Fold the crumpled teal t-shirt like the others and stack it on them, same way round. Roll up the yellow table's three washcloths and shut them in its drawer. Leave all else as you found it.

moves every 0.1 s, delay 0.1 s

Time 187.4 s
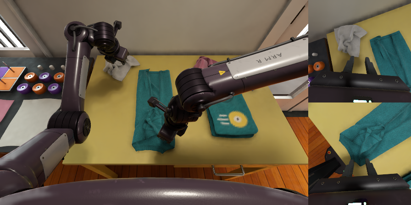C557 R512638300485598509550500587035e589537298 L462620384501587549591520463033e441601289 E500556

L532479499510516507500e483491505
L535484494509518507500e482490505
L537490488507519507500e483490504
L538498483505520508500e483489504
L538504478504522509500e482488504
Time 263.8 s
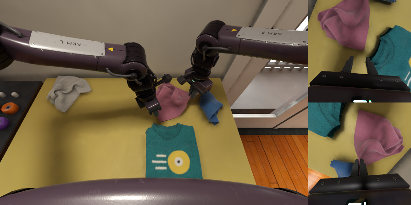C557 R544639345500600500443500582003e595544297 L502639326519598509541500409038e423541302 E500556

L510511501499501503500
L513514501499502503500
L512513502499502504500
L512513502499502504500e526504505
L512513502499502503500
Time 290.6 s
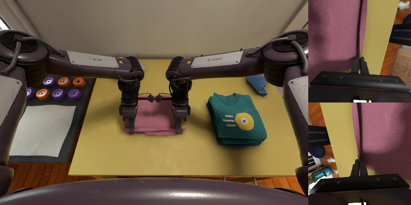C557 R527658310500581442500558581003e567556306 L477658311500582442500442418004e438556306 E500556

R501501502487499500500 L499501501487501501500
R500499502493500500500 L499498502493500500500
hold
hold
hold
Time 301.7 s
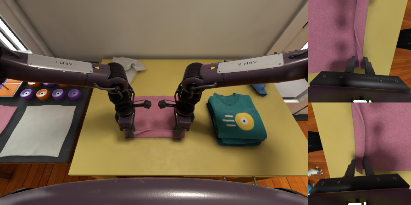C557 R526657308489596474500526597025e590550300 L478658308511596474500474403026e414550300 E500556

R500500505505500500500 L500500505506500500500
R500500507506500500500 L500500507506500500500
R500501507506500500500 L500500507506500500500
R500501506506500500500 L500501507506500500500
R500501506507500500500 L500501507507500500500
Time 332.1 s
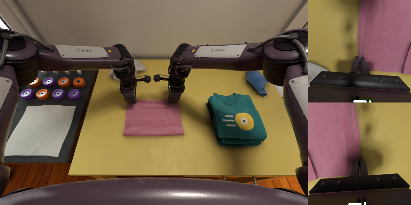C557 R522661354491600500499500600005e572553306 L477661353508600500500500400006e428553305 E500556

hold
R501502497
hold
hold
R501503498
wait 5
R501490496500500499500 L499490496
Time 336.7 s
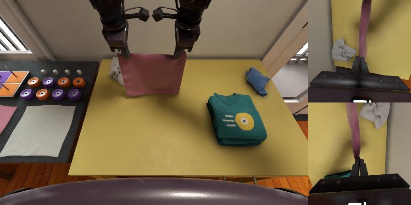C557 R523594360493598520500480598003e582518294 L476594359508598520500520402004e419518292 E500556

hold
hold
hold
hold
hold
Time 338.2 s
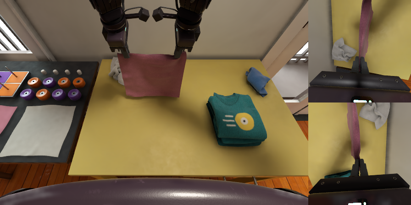C557 R523594360493598520500480598003e582518294 L476594359508598520500520402004e419518292 E500556

hold
hold
hold
hold
hold
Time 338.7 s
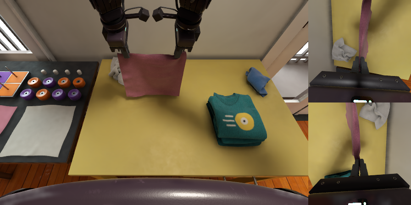C557 R523594360493598520500480598003e582518294 L476594359508598520500520402004e419518292 E500556

hold
hold
hold
hold
hold
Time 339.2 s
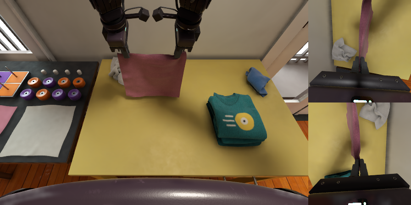C557 R523594360493598520500480598003e582518294 L476594359508598520500520402004e419518292 E500556

hold
hold
hold
hold
hold
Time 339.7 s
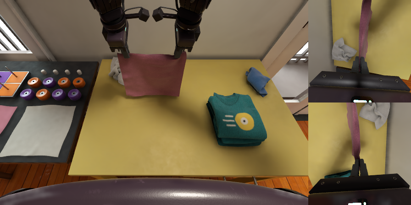C557 R523594360493598520500480598003e582518294 L476594359508598520500520402004e419518292 E500556

hold
hold
hold
hold
hold
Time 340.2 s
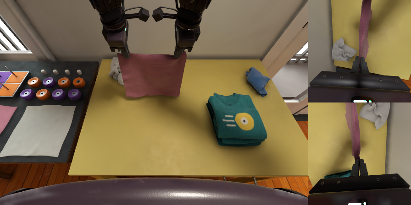C557 R523594360493598520500480598003e582518294 L476594359508598520500520402004e419518292 E500556

hold
R500507506501500499500 L500506506502499500500
R500513514502500499500 L500513514
R500516517503500500500 L499516517503500501500
R501517515503500500500 L499517515503500501500
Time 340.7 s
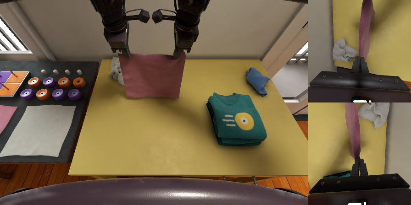C557 R523597363494597522500478598003e580520296 L476597363508597522501522402004e420520294 E500556

R501518501504500500500 L500517501504500500500
R501518486505500500500 L500517486505500499500
R501518479506500501500 L500517479506500499500
R500518478505500501500e514506497 L499518478505500499500e486506496
R500519480504500500500 L499520480505500499500
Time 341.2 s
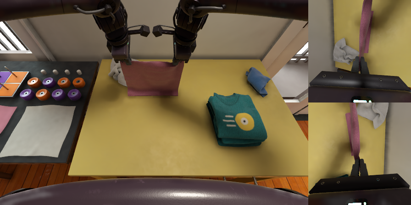C557 R523607361492595530500470595003e586524295 L476607361508595530500530405004e414525294 E500556

R501520481504499500500 L500520481505500499500
R501519481504499501500 L500519481504500500500
R500517482504500501500 L500516482503500500500
R501516482504500500500 L500515482504500499500
R501516482504500500500 L500516482504500499500
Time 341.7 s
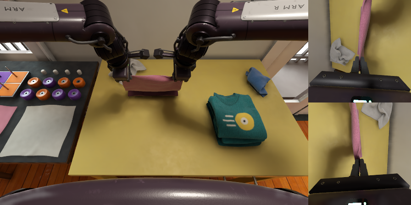C557 R523616352491593536500464593003e591527294 L476616352509593536500536407004e409528292 E500556

R500516483504500500500 L499516483504500500500
R500516484504500500500 L499515483504500500500
R500516483504500501500 L500516483504500500500
R501516482504500501500e502506501 L500516483504500500500
R501515483504500500500 L500515483504501499500
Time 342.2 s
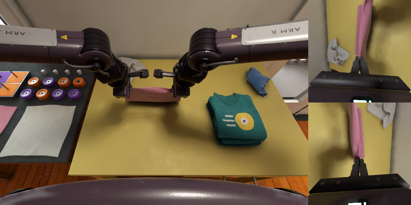C557 R523626342490590543500456590003e595532294 L476626342509589544501544410004e405533292 E500556

R500515483503500500500 L499515482503501499500e498507500
R500517481503500500500 L499516481503500500500
R501517480503500500500 L499517480503500500500
R501518479502499500500 L500518480503500500500
R500518479502499500500 L500518479502500500500
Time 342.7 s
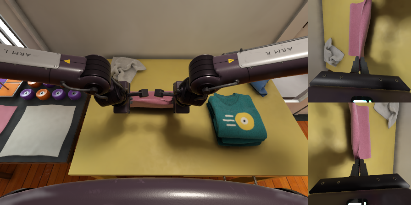C557 R523634334490587548500452587003e595536295 L476634334511587548500549413004e404536292 E500556

R500518479503500500500 L500518479502500499500
R501518479503500500500e495510505 L499518479503500499500
R500518479502500501500 L499518479e498517501
R500517481502500501500 L499517480502501500500e495521500
R501510488 L500510488e495516499
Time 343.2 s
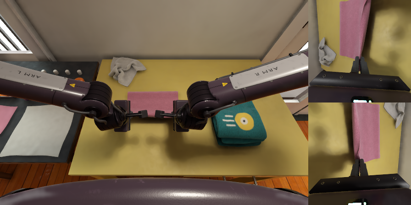C557 R523646322488585552500448585003e593544298 L476646322512585552501552415004e403547293 E500556

L500503495501500500500
L500499499
hold
R501501498 L500500498
R500506491499500499500e502513500 L500506491499500501500
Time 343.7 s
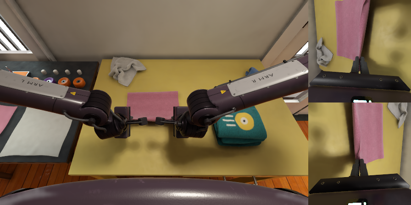C557 R523647320488584552500447585003e593545298 L476647320512584553500553415004e402549293 E500556

R500512483498500499500e504522499 L500511484498500501500
R501514479498500500500 L500514480497500500500
R501514478498500500500 L500514478497500500500e497517498
R500515478497500500500 L499514478497500500500e494520496
R500514480496500500500 L499514479496500500500e496516497
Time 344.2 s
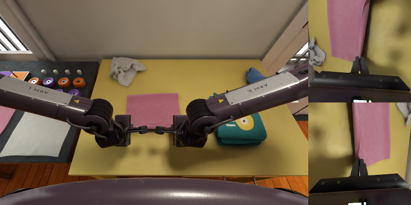C557 R523653312488586549500450587003e593552298 L476653312512586549500549413004e402554293 E500556

R501509486493500500500 L500509486493500500500
R501504493489500499500 L500504493489500500500
R501502496487500499500 L500501496487500500500
R501501496487500500500 L500501496487500500500
R501501496487500500500 L500501495487500500500
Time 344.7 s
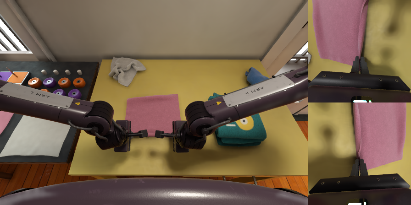C557 R523658305488594533500467594003e595554298 L476658306512594533500533406004e401557292 E500556

R500500496486500500500 L499501495487500501500
R500500495486500500500 L499500495486500501500
R501501495487500500500 L500500496486500500500
R501501497486500499500e495497503 L500500497486500500500
R500500498486500499500 L499501497486500500500e507498504
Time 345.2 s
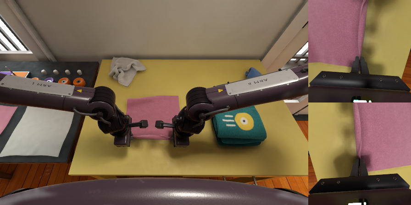C557 R523659303488599508500492600003e595553297 L476659303512599508500508400004e402556293 E500556

R500500498486500500500 L500500498486500500500
R501500498485500500500 L500499498486500500500
R501500498485500500500 L500500498486500500500
R501499498486500500500 L500500498486500500500
R500499498486500499500 L499499498485500501500
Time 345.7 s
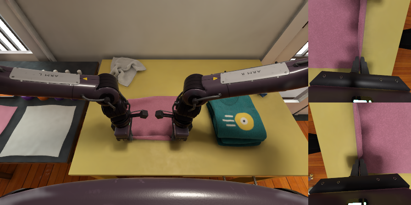C557 R523659303488597481500519598003e592553299 L476659303512597481500481402004e406556296 E500556

R500499498486500499500 L499499498485500501500
R501500498485500500500 L500499498486500500500
R501500498485500500500 L500500498485500500500
R501500498485500500500 L499500498484500500500e524499511
R501500499485500500500 L499500498485501500500
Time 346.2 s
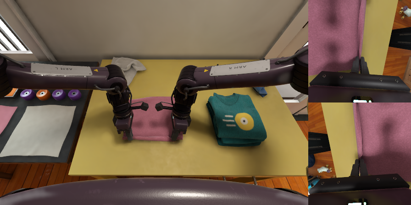C557 R523659302488588455500545589003e585557302 L476659302512588454500454411004e415558300 E500556

R501499499484499499500 L500499500485501501500
R501499498484499499500e466505509 L499499499484500501500
R500499499485500500500 L499499499485500500500
R500498500487500500500 L499499498486500500500
R501499499492500499500 L500499498491500500500e527503504
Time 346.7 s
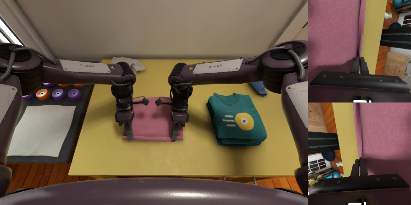C557 R523659302488571431500569572003e570560305 L476659302512571431500431428004e431561305 E500556

R501499498497500499500
hold
L499499498
hold
hold
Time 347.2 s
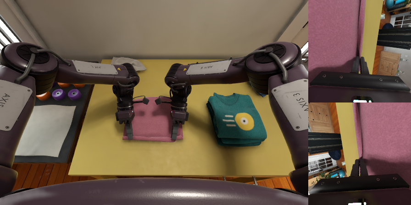C557 R523658302488568428500573569003e568561306 L476658302513568428500427432004e433561305 E500556

R500499499 L499498499500500501500
R500498499 L499497499
R501497499 L499497499
R501497500499500500500 L499497499
R501498501 L500498500499500500500e510495502
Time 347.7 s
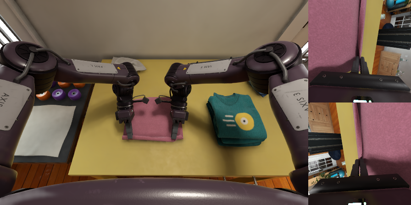C557 R523658303488568427500573568003e567560306 L476658303512568428500427431004e433560305 E500556

R500499502499500500500 L500499502e514495504
R501499503498500500500 L500499503498500500500
R501500503 L500500503
R500500502499499500500 L499500503499501501500
R500500502498499500500 L499499502498501501500
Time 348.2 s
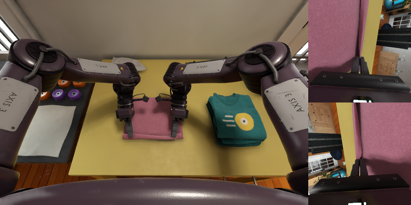C557 R523658305488566426500575567003e564561306 L476658305512566426500426433004e437559306 E500556

L499499501499500500500
hold
hold
hold
R501499498501500500510 L500500498500500500510
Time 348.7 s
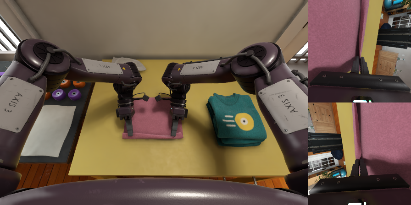C557 R523658306488565425500576566003e560561306 L476658306512566425500425434004e440559306 E500556

R501498498502500500507 L500500498501500500506
R501498498502500499500 L500500498502500500500
R501499498503500499505 L500499498503500500507
R501500498507500500500 L500500499506500500500
R500500500511500500503 L500500500510500500500
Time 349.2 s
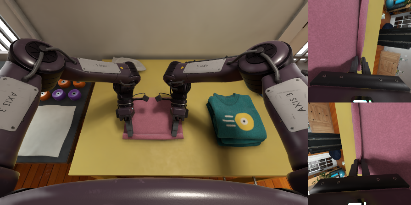C557 R523658305488570430500571571010e567560306 L476658305512570429500429430010e435559305 E500556

R500500500512500500500 L500500500513500500503
R500500501512500500500 L500500500513500500504
R500499501512500500500e518491496 L500500501512500500500
R500499502513500500505 L501499502512500500503
R500500502513500500500 L500499502512500500500
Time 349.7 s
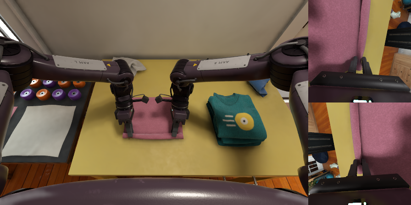C557 R523658307489585448500552585018e580555304 L476658307512584448500447415018e421555303 E500556

R500499501512500501503 L500499502512500500503
R500499501512500501500 L500499502512500500500
R500499502512500500503 L500499502513500500504
R500500503513500500500 L500500502514500500500e489492495
R500500504514500500504 L500500503514500500503
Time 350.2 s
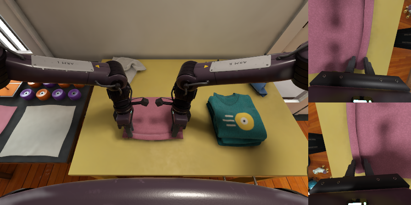C557 R523658308488594467500533594024e587553301 L476658308512594467500467406025e414552300 E500556

R501500505515500500500 L500500505514500500500
R500500505515500500500 L500500505514500500500
R500499503513500500500 L500500504514500500500
R500499503513500500500e503495498 L500500503513500500500
R500500503513500500500 L500499502513500500500
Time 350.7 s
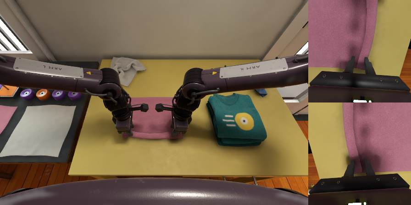C557 R523658311488599496500504600028e593550298 L476659311512599495500495400028e408550297 E500556

R500500502511500500500 L500499502512500500500
R500499501507500500500 L500500501507500500500
hold
hold
L500499499
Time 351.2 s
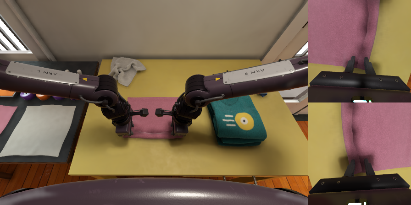C557 R523658312488599507500493600028e594550298 L476659312512599507500507400028e407550296 E500556

R500499498500500500506 L501498499500500499506
R498495497500500502500 L504494498501500497500
R496491496500500504509 L507490496501501496509
R492493494500500506500 L511491494500501494500
R488497492500500507503 L513496492500500493503
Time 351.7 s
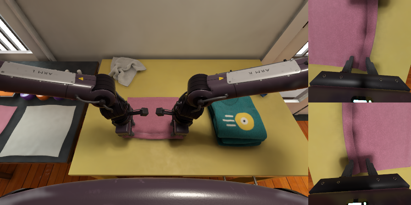C557 R522656311484598507500493600037e596549297 L479656311516598507500507400037e405549295 E500556

R486499492500499507500 L514499491500500493500
R485498492500499507503 L514499492500501493503e498503499
R486499491500500507500 L514499492500501493500
R487500492500500506500 L514499492500500494500
R491502495500500504500 L510503494500500496500
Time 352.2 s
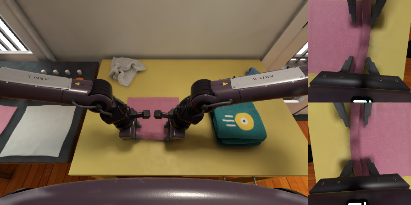C557 R513656307470595507500493600043e599553295 L487656307530595507500507400043e402552293 E500556

R494506498500500503500 L505506498500500497500
R496508499 L503508500
R496508499500499502500 L503508499500500499500
R497508499 L504508499500500498500
R497507499500500501500 L504507499
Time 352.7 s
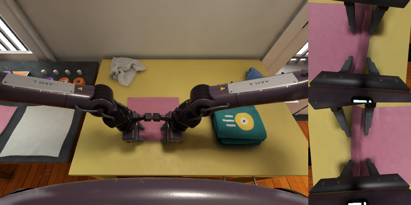C557 R511660306467594506500493600043e599556295 L489659307533594507500507400043e402555293 E500556

R498504499 L502504499
hold
hold
hold
hold
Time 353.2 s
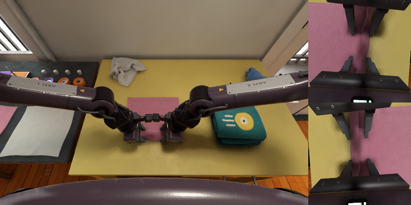C557 R510661307466594506500494600043e598557295 L490661307534594507500507400043e403557294 E500556

R500503499501500500500
hold
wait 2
R500502499 L499499499
R501496499 L498493499501501500500
R502490499502500499500e500492500 L498486499
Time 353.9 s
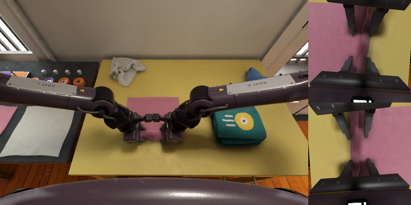C557 R510660307466594506500493600043e599557295 L490661307534594507500507400043e402556293 E500556

R502486499e502489500 L498483499502500501500
R503484498502500499497 L496484498502500502497
R508489496503501496500 L492488496502500504500
R513495494504501494495 L488494494503499506495
R514497492504501493500 L486497494504499506500
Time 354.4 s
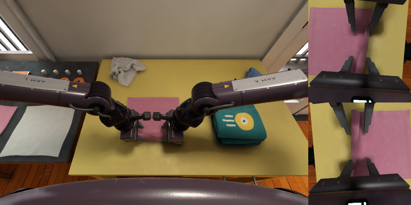C557 R513654306470595511500489599043e600552295 L487653306530595510500511401038e400551292 E500556

R514497493504501493500 L486498493504499506500e502492501
R513497493503501493500 L486497492504499507500
R513497492503501494500 L487497493504499507500
R508498495 L493498495
R503499498501500498497 L498499498500500501497
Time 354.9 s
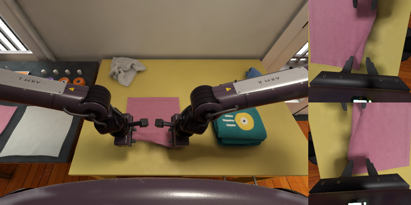C557 R520653302481597517500483599038e599550295 L480652303519597517500517402038e401548292 E500556

L500500500500500501497
R499499500500500500500 L500500500
hold
hold
hold
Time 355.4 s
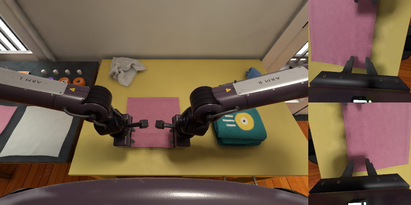C557 R520652302482597518500482598035e598550295 L479652302518597517500518402035e402548293 E500556

R500500499
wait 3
R500500517498500499500e495496503 L500501516498500501500
R499501535496500498500e488494507 L500502534496500502500
R499502542495500497500 L501502542495500503500
R499502542495500497500 L501502541495500503500
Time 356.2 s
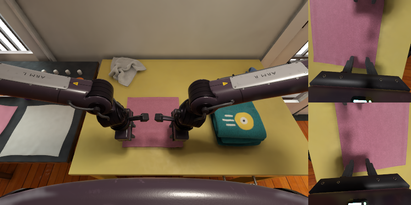C556 R520653312485598514500486599035e594548298 L479653312516598513499514401035e406547296 E500556

R500501541496501497500 L501502540496499503500
R499500540496501497500 L500501539496499503500e523499512
R499501540496500497500 L500501539496500503500e524499512
R499501541496500498500 L500501541496500503500e526502512
R500502541496500497500 L500502540496500502500e531503512
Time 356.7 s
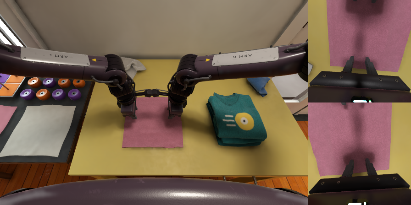C557 R520654333490599506500494600035e586548302 L479654333510599505500506400035e415547300 E500556

R500502538496500497500 L500503538496499502500e532506511
R499505526 L500506525498499502500
R500509512500501499500 L500509511500500502500
R500510505 L500510505
R500510504501500499500 L500510504501500501500
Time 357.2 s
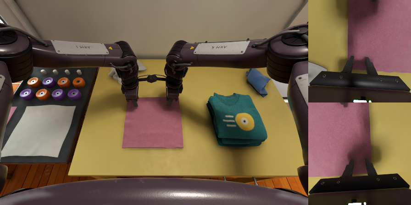C557 R519658350494600500500500600035e572552305 L479658349506600500500500400035e428550304 E500556

R500507503 L500507502
R501502500500500499500
hold
hold
hold
